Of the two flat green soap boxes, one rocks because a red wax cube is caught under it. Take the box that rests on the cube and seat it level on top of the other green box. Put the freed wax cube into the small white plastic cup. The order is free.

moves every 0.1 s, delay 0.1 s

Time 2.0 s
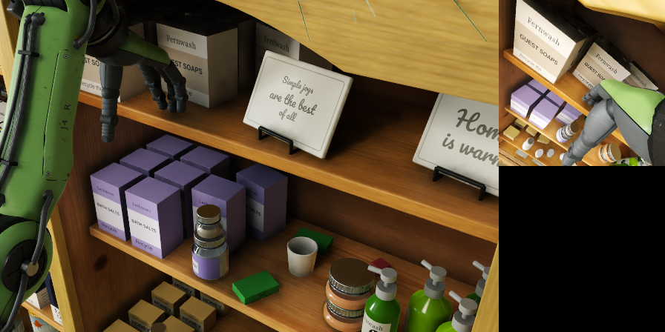C530 R463579421500600500551500586096t515488623i521606624m504606625r487607622e437589358

hold
R501498503503500499500
R502497507507500498500
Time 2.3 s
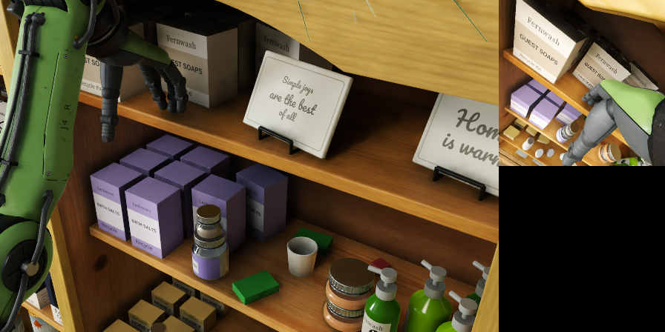C530 R463579421500600500551500586096t515488623i521606624m504606625r487607622e437589358

R504495509512501497500
R504493509516501496500
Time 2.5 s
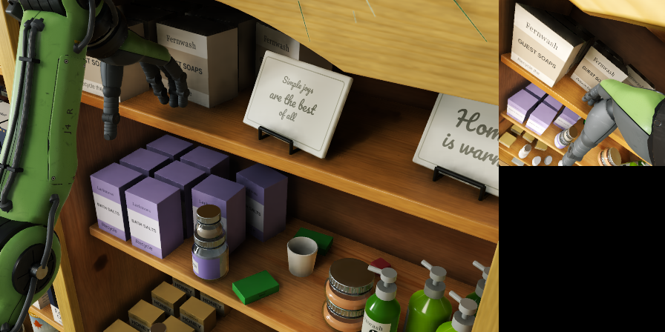C530 R463578423502600507551493585096t515488623i521606624m504606625r487607622e438591360

R504492504518501495500
R504493499518502495500
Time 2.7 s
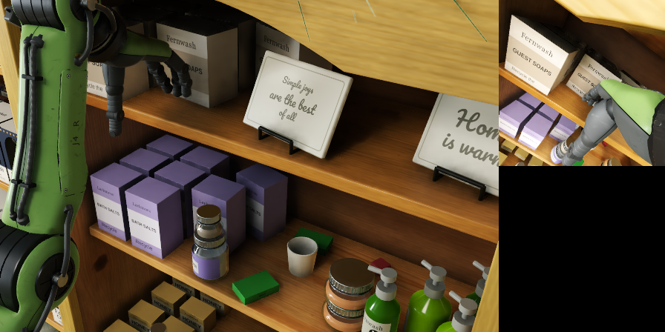C530 R464576425506598520552480583096t515488623i521606624m504606625r487607622e441598364

R504496494518502496500
R505500490518503496500
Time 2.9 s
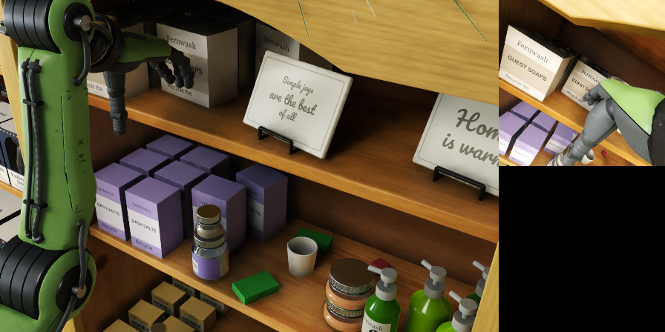C530 R465575425509594533552467579096t515488623i521606624m504606625r487607622e443605368

R506505486518503496500
R505509483518504497500
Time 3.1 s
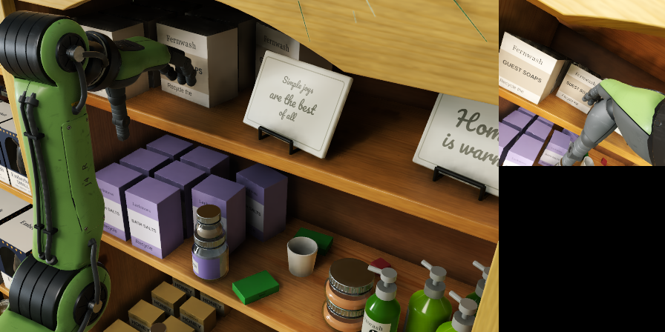C530 R467575422514587548553453571096t515488623i521606624m504606625r487607622e448617372

R504514479518504498500
R504518474518505498500
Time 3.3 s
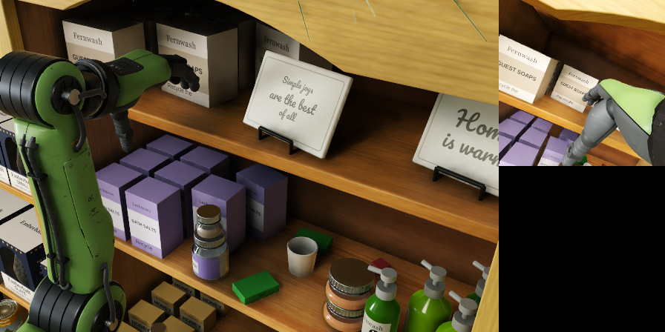C530 R468578418517579559554443562096t515488623i521606624m504606625r487607622e451627373

R505524471517506499500
R507532469517507501500
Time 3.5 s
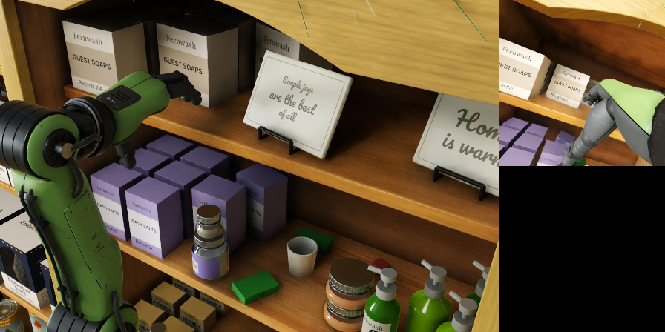C530 R469581414519572566555436554096t515488623i521606624m504606625r487607622e452632373

R511540473514508504500
R516546481509508508500
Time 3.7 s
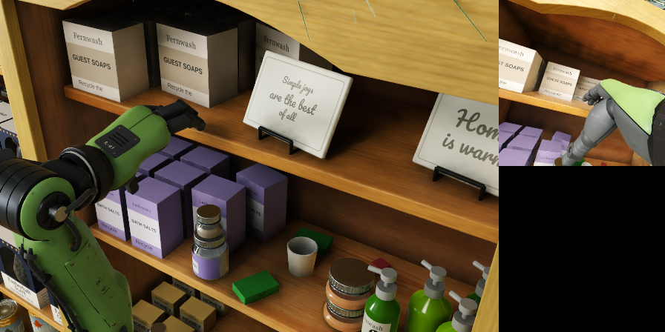C530 R472591407523562575560431540096t515488623i521606624m504606625r487607622e457649371

R524546493504508511500
R531543506501508512500
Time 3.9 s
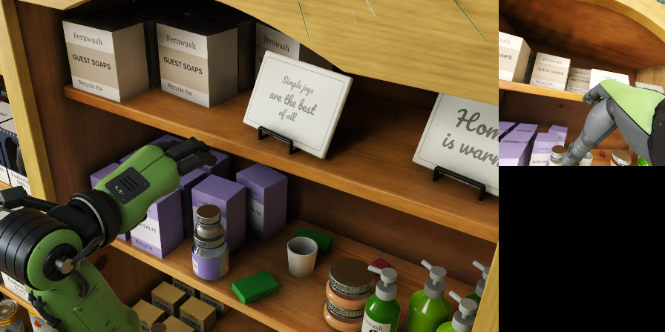C530 R475598405522561576566433534096t515488623i521606624m504606625r487607622e459655370

R536537516500507513500
R539532523499507513500
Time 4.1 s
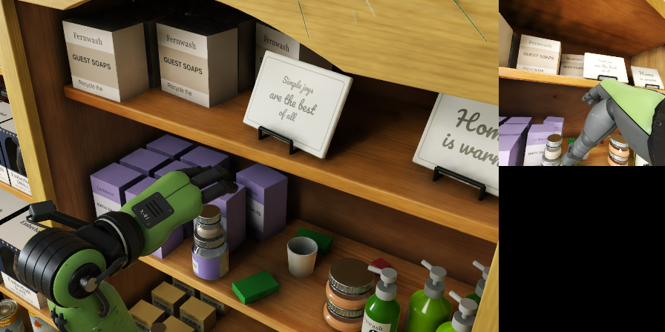C530 R484609408520563575575441529096t515488623i521606624m504606625r487607622e463666364

R540526526499506512500
R540523527499506511500
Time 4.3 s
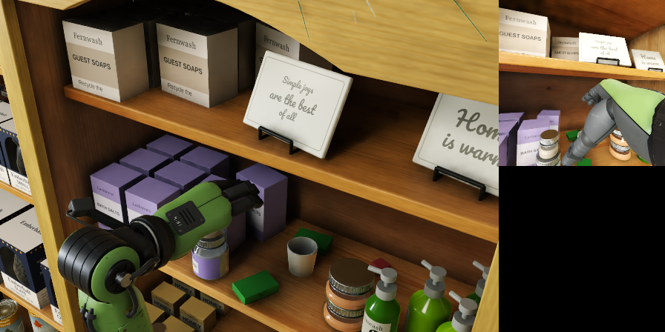C530 R492615414518566573582448526096t515488623i521606624m504606625r487607622e464669362

R536520525499505510500
R530516520500504508500
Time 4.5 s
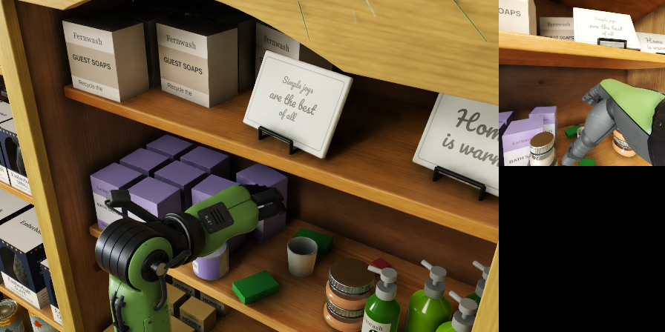C530 R500620419515568572586456524096t515488623i521606624m504606625r487607622e465670361

R520509513500503504500
R509504505
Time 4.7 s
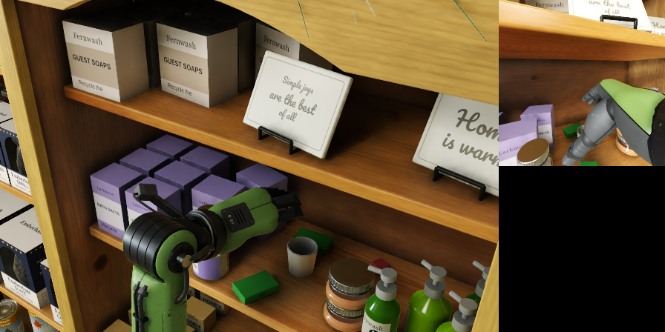C530 R504622422514568572588459522096t515488623i521606624m504606625r487607622e466670360

hold
R499499499500500500500
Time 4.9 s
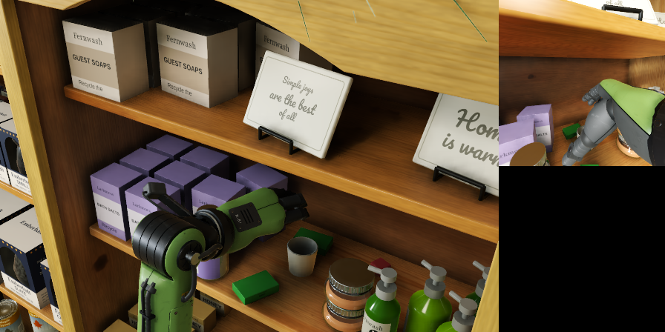C530 R505623423514568572589459522096t515488623i521606624m504606625r487607622e466670360

hold
hold
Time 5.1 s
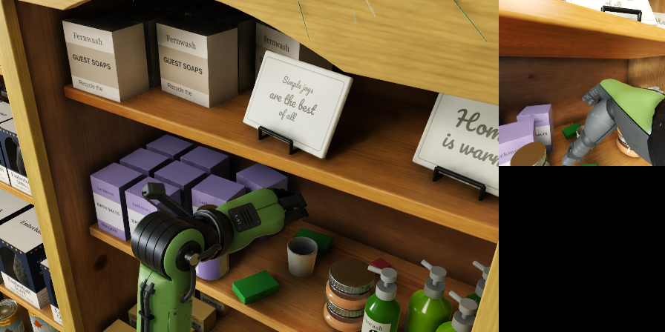C530 R505622423514568572589459522096t515488623i521606624m504606625r487607622e466670360

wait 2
Ri499500500m500492500r500498500
Ri497500500m500470494r500475500
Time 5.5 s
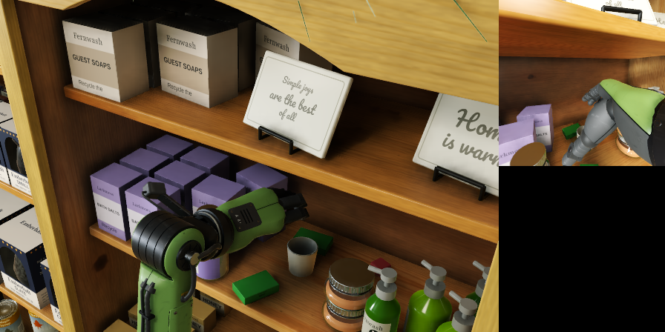C530 R505622423514568571589459522096t515488623i521606624m504606625r487607622e466670360

Ri495500500m501447474r501445484
Ri495500500m502448453r502440459
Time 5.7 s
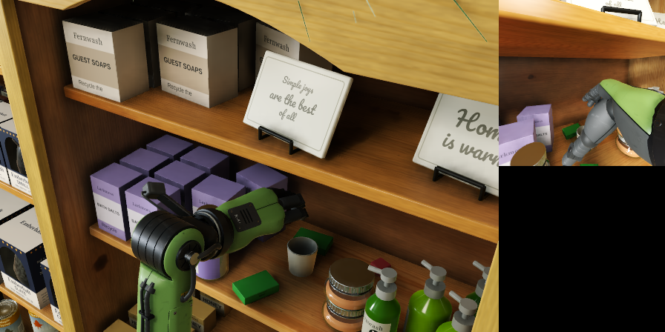C530 R505622423514568572589459522093t515488623i519606624m504586623r487592622e466670360

Rm502469457r503461446
Rm501490474r502488463
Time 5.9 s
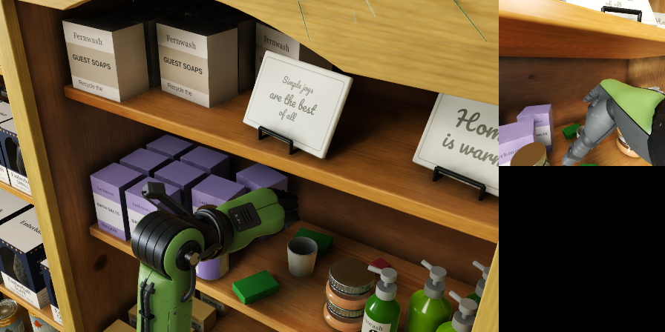C530 R505622423514568572589459522076t515488623i517605624m505554601r488554606e466670360

Rr501498483
Rr500499495
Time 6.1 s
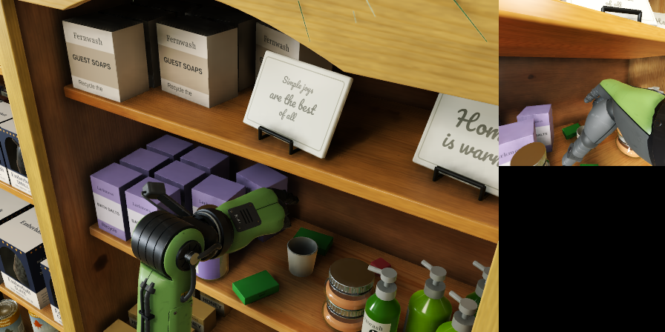C530 R505622423514568572589459522072t515488623i515605624m506544577r490541571e466670360

Rr500499497
hold
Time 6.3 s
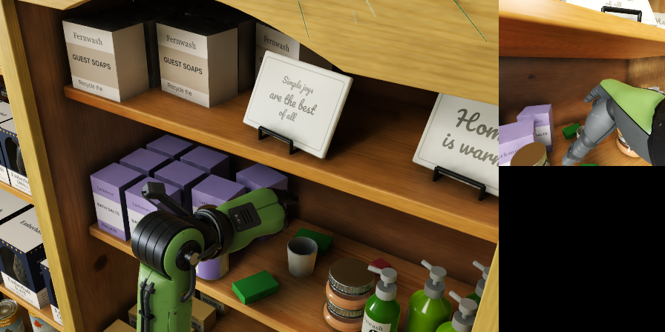C530 R505622423514568572589459522072t515488623i515605624m506544575r490540567e466670360

hold
hold
hold
hold
hold
hold
hold
hold
R500500500
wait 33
Re500500499
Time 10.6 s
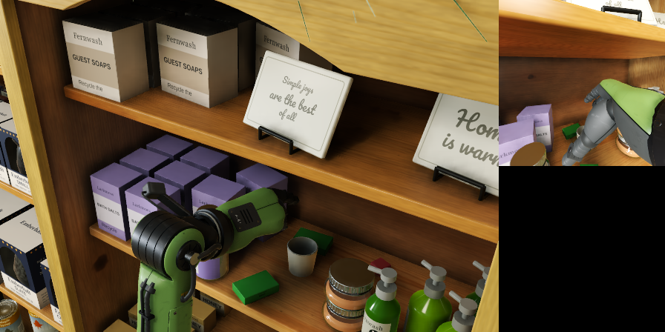C530 R505622423514568571589459522072t515488623i515605624m506544575r490540566e466670360

R500501500e499500497
Re498500496
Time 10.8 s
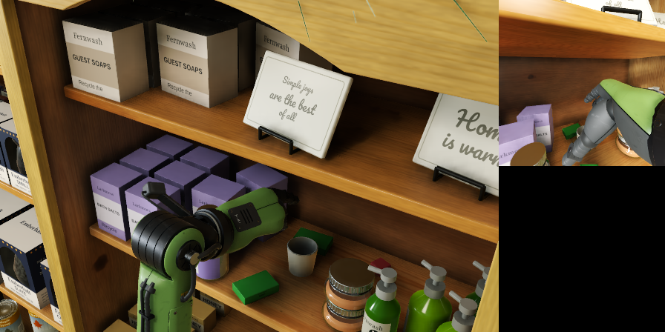C530 R505622423514568572589459522072t515488623i515605624m506544575r490540566e466669360

R499501500e498500496
Re497498494
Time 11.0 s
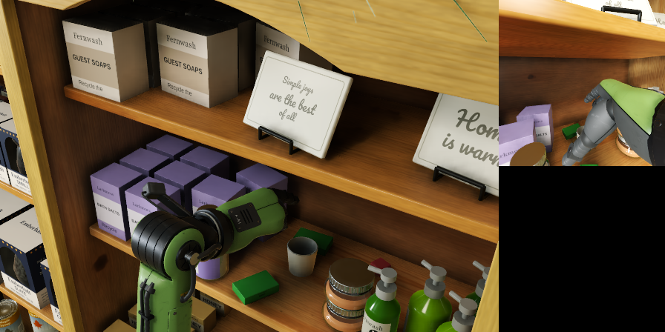C530 R505623423514569571589459522072t515488623i515605624m506544575r490540566e466669359

Re497497493
Re498499495
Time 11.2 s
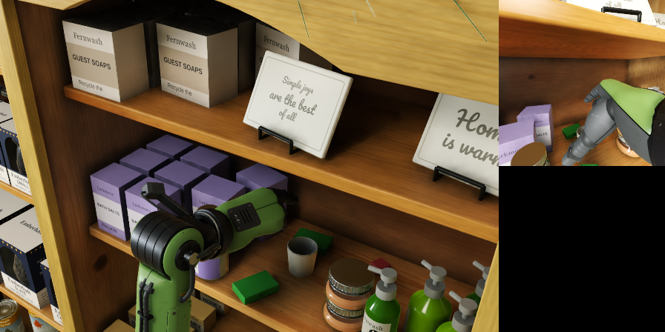C530 R505623423514568571589459522072t515488623i515605624m506544575r490540566e466670359

Re498497495
Re498498495
Re498498495
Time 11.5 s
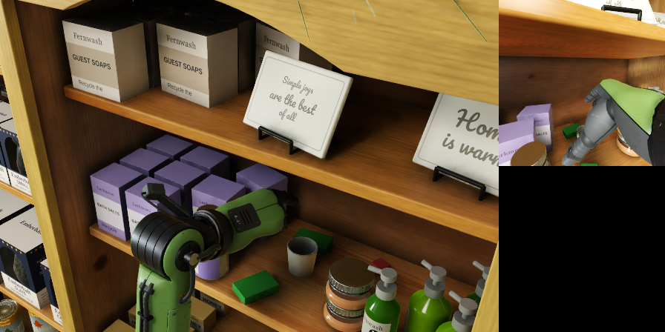C530 R505623423514568571589459522072t515488623i515605624m506544575r490540566e466669359

Re498498495
Re498498495
Re498498495
Re498498495
Re498498495
Re498498495
Re498498495
Re498498495
Re498498495
Re498498495
Re498498495
Re498498495
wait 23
R507505508497500501500t500502500i500496501
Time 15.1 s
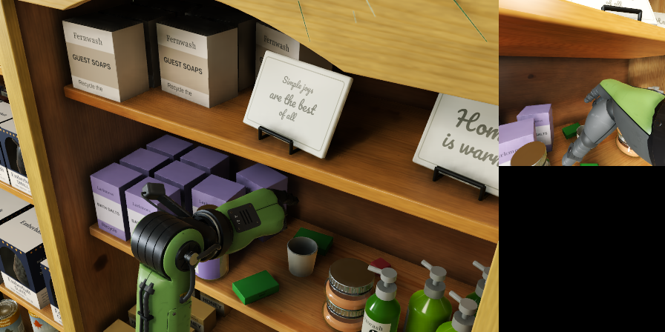C530 R505623423514568571589459522072t515488623i515605624m506544575r490540566e466669359

R515510517494499503500t500510502i500490502
R521515525492499504500t500512501i500490501
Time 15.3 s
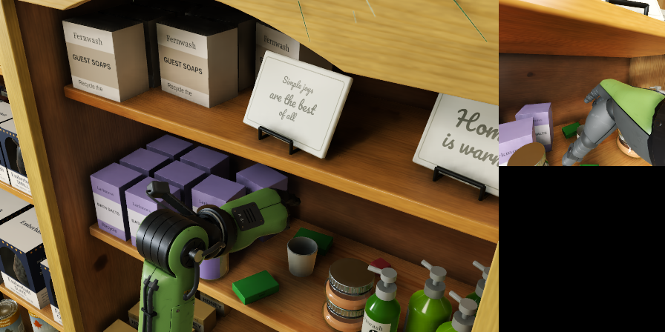C530 R508625426512572568589462524066t515491624i515601625m506544575r490540566e466667360

R524519529491499505500t500508501i500493501
R524521529491498505500t500504500i500495500
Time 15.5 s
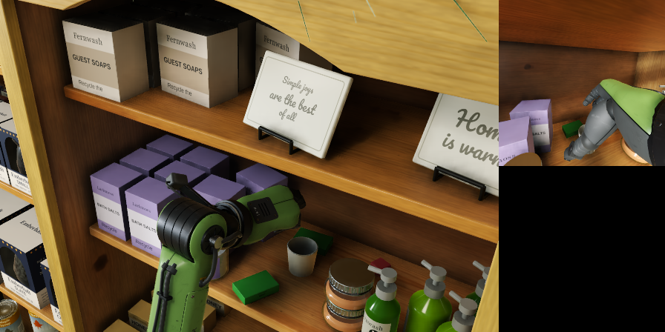C530 R512628430510575565590466526057t515498625i515595625m506544575r490540566e466666360

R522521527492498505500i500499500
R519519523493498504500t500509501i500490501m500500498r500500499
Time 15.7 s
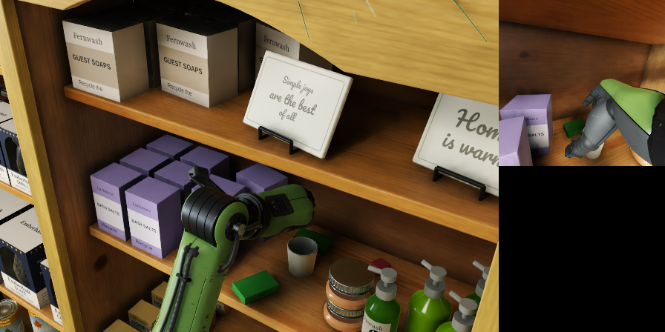C530 R518634438505581558591472531054t515499624i515593625m506544575r490540566e466659363

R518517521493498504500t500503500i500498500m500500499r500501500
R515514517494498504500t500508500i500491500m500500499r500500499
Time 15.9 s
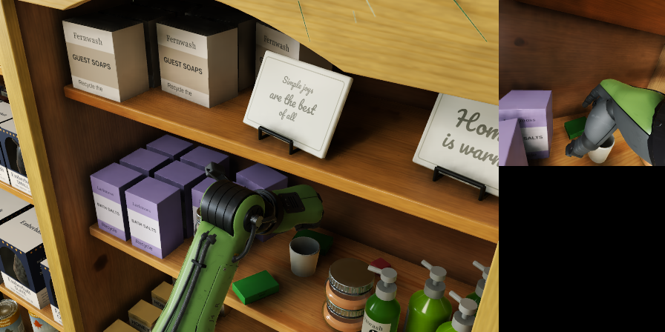C530 R520637441502583555591476533048t515503625i515589626m506544574r490540566e466656363

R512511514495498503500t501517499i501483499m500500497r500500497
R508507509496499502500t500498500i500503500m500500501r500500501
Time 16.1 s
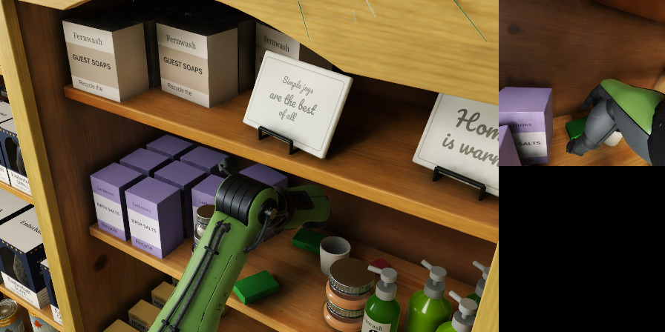C530 R524641446499586550592481536039t515509625i515582626m506544573r490540565e466648365

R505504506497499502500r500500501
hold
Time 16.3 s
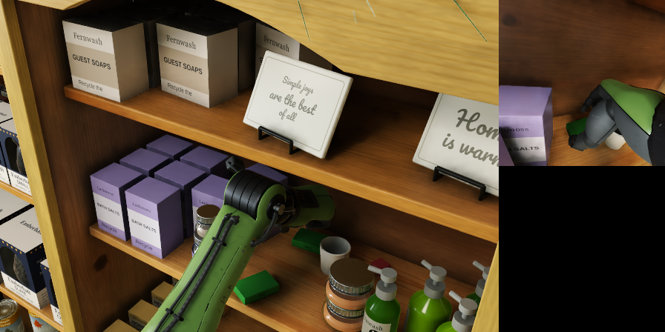C530 R525642447497588548591483537043t515507625i515586626m506544574r490540566e466644365

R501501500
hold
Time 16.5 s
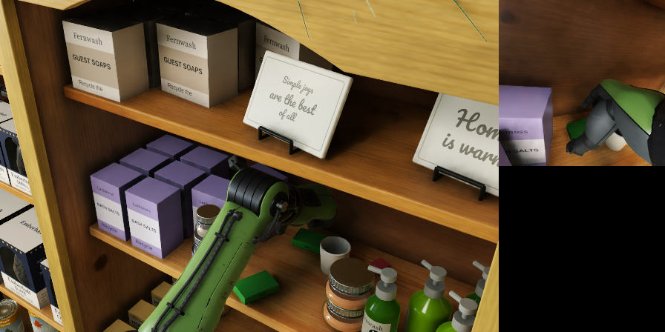C530 R525642447497588548591484537048t515503625i515590626m506544574r490540566e466643365

hold
R504503501498499501500
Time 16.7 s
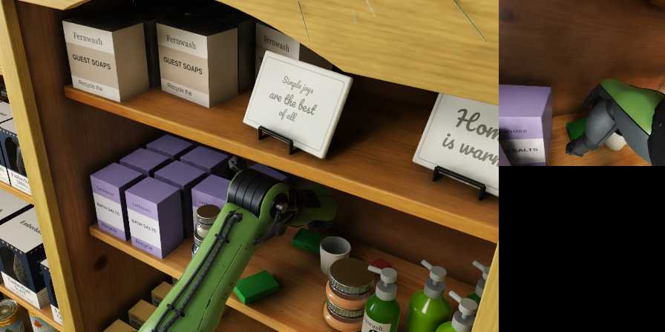C530 R525642447497588548592483537049t515503625i515590626m506544575r490540566e466644365

R507507502495499502500
R508511503494498503500
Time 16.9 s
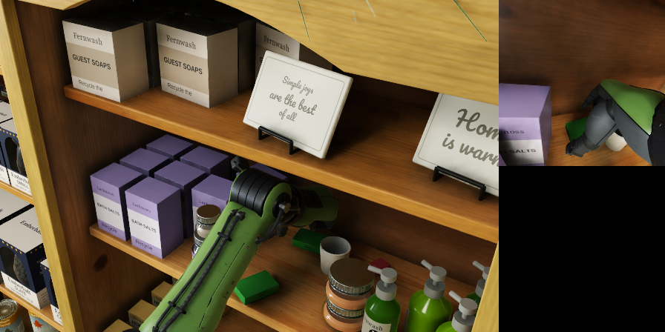C530 R526643447496589546591485538049t515503625i515590626m506544575r490540566e466642365

R507514503494498503500
R504514502496498503500
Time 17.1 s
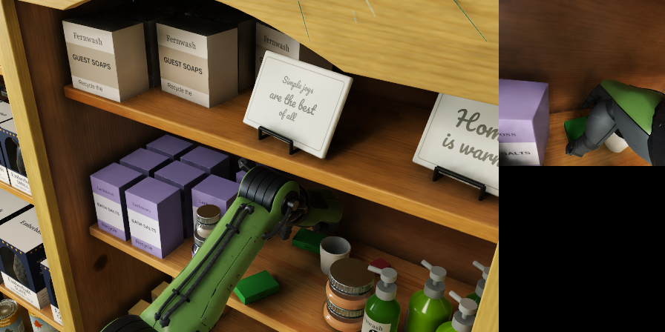C530 R528647448492591541591490540049t515503625i515590626m506544575r490540566e466632364

R502513500497498502500
R501511499498499501500
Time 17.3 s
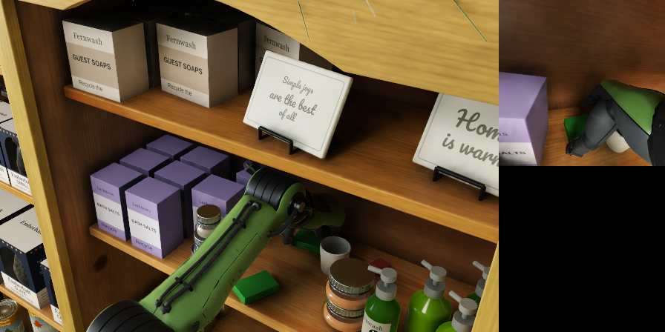C530 R528650448490592538591493542049t515503625i515590626m506544575r490540566e466627364

R501508499
hold
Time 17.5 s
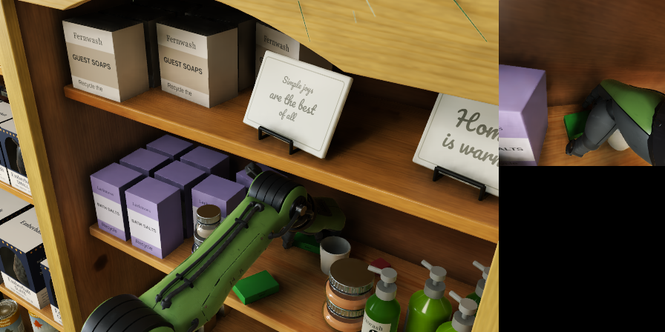C530 R528651448490592537591493542050t515502625i515590626m506544575r490540566e466627364

hold
hold
R500501500500501502500t499506500i500494500
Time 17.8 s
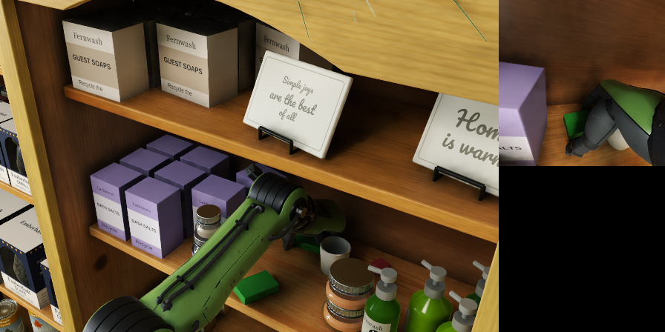C530 R528651448490592537591493542050t516502625i515590626m506544575r490540566e466627364

R500501500501503503500t499510500i500490500
Ri500490500
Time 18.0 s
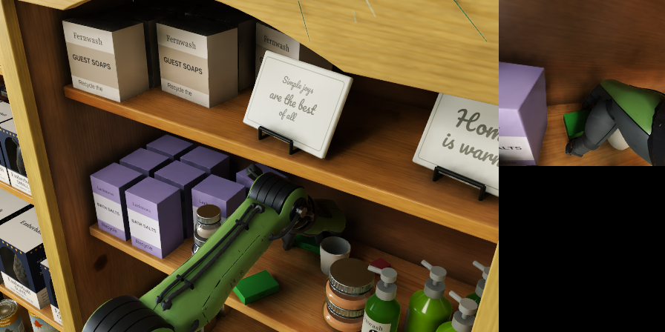C530 R528651448488592538591495541046t515505625i515587626m506544575r490540566e466625363

Rt500509500i500490500
Rt500509500i500489500
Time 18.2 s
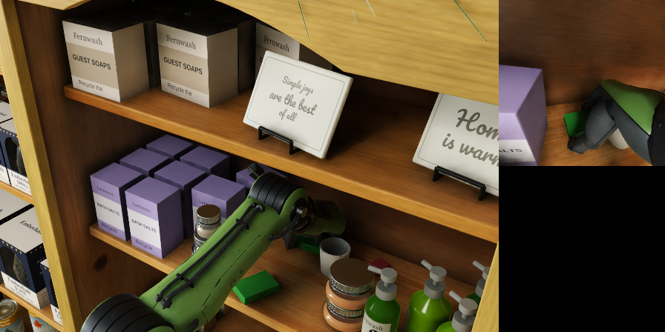C530 R528651448488591539592496540037t515511625i515581626m506544575r490540566e466626363

Rt500504500i500500499
Rt500500499i500498499m500500499
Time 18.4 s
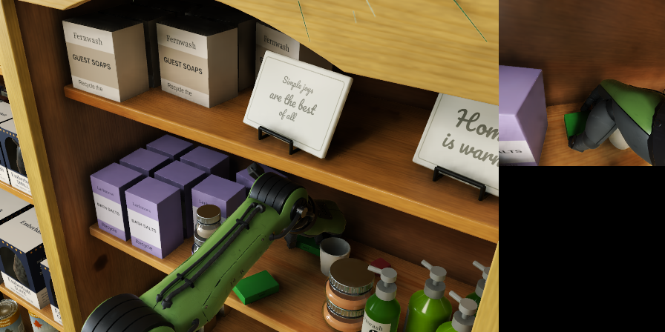C530 R528651448488591538592496540030t515515625i515576626m506544575r490540566e466626363

Rt500503499i500495499m500500497r500500498
Rt500511498i501485498r500500497
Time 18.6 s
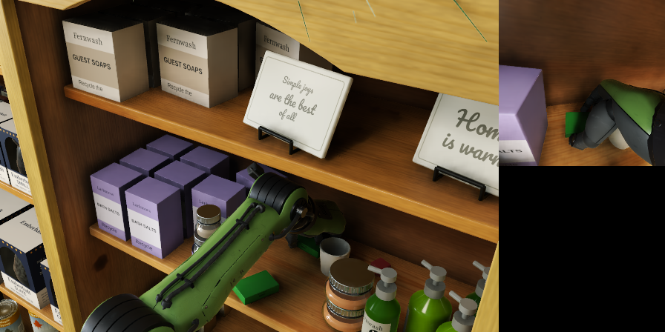C530 R528652448488592538592495540030t515515625i515577625m506544574r490540566e466626363

Ri501487498m500500497
Rt500511499i501488498m500500497r500500497
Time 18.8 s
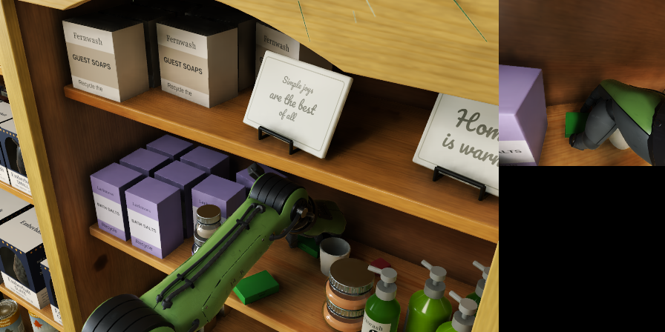C530 R528652448488592538592495540026t515517624i515572625m506544572r490540564e466626363

Rt501512499m500500497r500500497
Rm500500497
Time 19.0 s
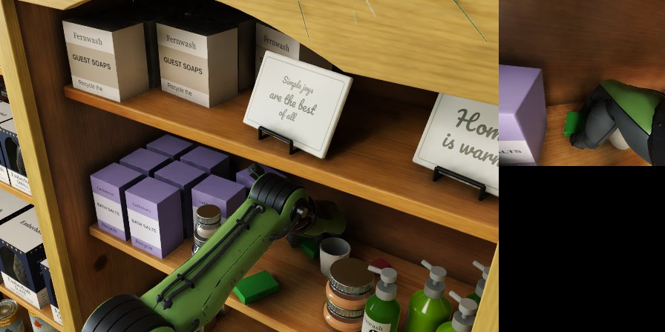C530 R528652448488592538592495540025t515517624i515571625m506544570r490540562e466626363

R500499500m500500497r500500497
R500495500501500499500t500509499i501491499m500500497
